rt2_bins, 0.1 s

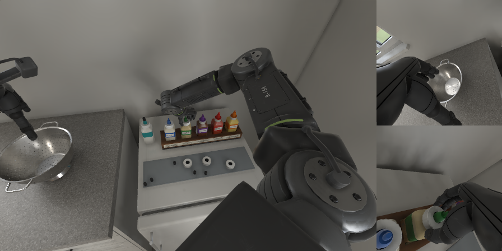R 527 -409 136, 0 1 -100, 13 -99 -1, 37, tips 12 13 105, 21 63 105, 5 63 106, -8 36 47, -18 35 43. L 510 32 447, 0 0 -100, -100 0 0, 81, tips 13 10 103, 18 -89 104, 3 -90 105, -11 -90 102, -24 -88 86. Base. Head -42 47. Camera 114 -54 692, 51 -45 -73, -67 -75 0

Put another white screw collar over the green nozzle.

0 128 128 128 131 130 171 120 128 128 128 128 130 128 128 129 128 128 128 128 128 128 128 128 128 128 128 128 128 0 128 128 128 128 128 128 128 128 128 128 128 128 128 128 128 128 128 128 128 128
